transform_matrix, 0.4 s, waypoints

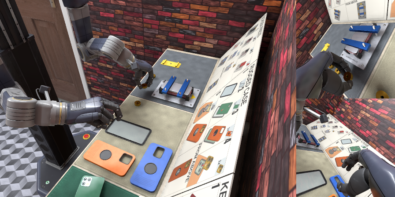R 437 -140 143, 39 35 -85, 63 56 53, 37, tips 15 20 125, 24 73 125, 6 73 125, -10 40 66, -21 39 59. L 397 173 47, 0 0 -100, -51 -86 0, 19, tips 15 -29 124, 24 -63 126, 6 -62 126, -9 -40 58, -21 -39 53. Base. Camera 755 -508 635, -34 67 -66, 91 42 -3
right matrix: -0.665 0.635 0.393 0.437 0.746 0.565 0.352 -0.140 0.001 0.528 -0.849 0.143; gripper: 0.037; thumb: 0.015 0.020 0.125; index: 0.024 0.073 0.125; middle: 0.006 0.073 0.125; ring: -0.010 0.040 0.066; little: -0.021 0.039 0.059
left matrix: 0.862 -0.507 0.002 0.397 -0.507 -0.862 -0.001 0.173 0.002 0.000 -1.000 0.047; gripper: 0.019; thumb: 0.015 -0.029 0.124; index: 0.024 -0.063 0.126; middle: 0.006 -0.062 0.126; ring: -0.009 -0.040 0.058; little: -0.021 -0.039 0.053
base: 0.000 0.000 0.000

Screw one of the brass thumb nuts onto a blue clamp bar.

right matrix: -0.660 0.640 0.393 0.437 0.751 0.562 0.346 -0.141 0.001 0.524 -0.852 0.143; thumb: 0.014 0.020 0.125; ring: -0.010 0.041 0.066
left matrix: 0.862 -0.506 0.002 0.399 -0.506 -0.862 -0.001 0.175 0.002 0.000 -1.000 0.077; gripper: 0.004; thumb: 0.016 -0.038 0.122; index: 0.023 -0.060 0.125; middle: 0.006 -0.056 0.124; ring: -0.010 -0.041 0.057; little: -0.021 -0.040 0.052
